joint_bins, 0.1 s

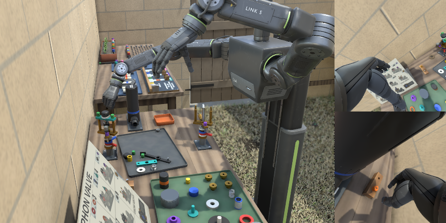R joints 87 47 -105 57 127 -43 -72, 661 -333 923, 22 -13 -97, 50 87 0, 15, tips 13 20 105, 13 59 106, 5 36 62, -9 34 55, -18 33 50. L joints 153 53 -130 85 108 -73 24, 543 339 1289, 0 0 -100, -100 0 0, 81, tips 13 10 103, 18 -89 104, 3 -90 105, -11 -90 102, -24 -88 86. Torso joints 737. Base. Camera 785 1095 1522, -26 -88 -40, -96 29 -3

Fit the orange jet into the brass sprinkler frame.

124 128 128 130 127 132 128 49 128 127 128 128 128 128 128 128 128 128 128 128 128 128 128 128 128 128 128 128 128 128 255 128 128 128 128 128 128 128 128 128 128 128 128 128 128 128 128 128 128 128
